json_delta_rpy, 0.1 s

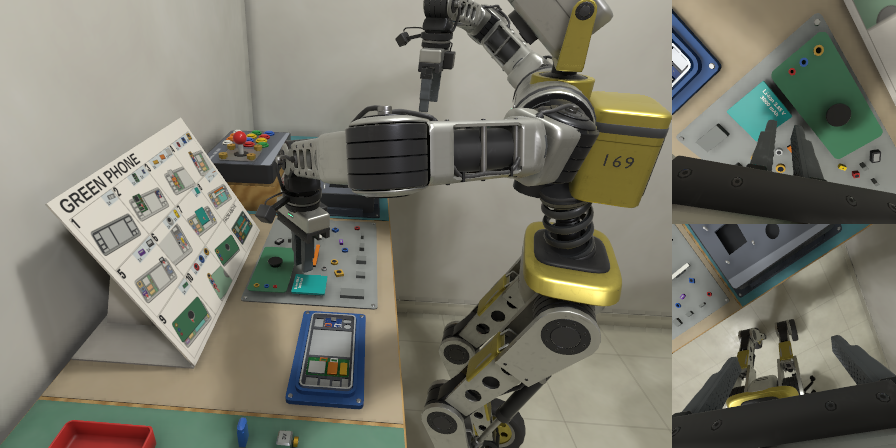R 299 -165 271, 0 0 -100, 0 -100 0, 110. L 428 268 41, 0 1 -100, 83 -55 0, 19. Base. Camera 118 894 496, 32 -82 -47, -93 -37 2

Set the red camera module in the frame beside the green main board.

{"left": {"position": {"x": 12.4, "y": -20.2, "z": -0.4}, "rotation": {"roll": -0.2, "pitch": -0.2, "yaw": 4.1}}}
